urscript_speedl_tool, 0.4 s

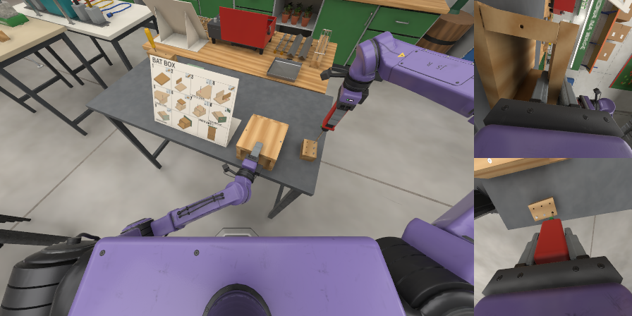R 355 425 418, 4 100 -2, 40 1 92, 46. L 88 539 358, 41 0 91, 0 -100 0, 22. Base. Head 0 60. Camera 636, 0 87 50, 100 0 0

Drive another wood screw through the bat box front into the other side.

speedl(in_tool([0.001, -0.002, 0.004, 0.00, 0.00, 0.00]), a=5) # right
rq_move(158) # right
speedl(in_tool([0.000, 0.000, 0.000, 0.00, 0.00, 0.00]), a=5) # left
rq_move(255) # left
set_base([0.000, 0.000, 0.000])
set_head([0.00, 0.00])
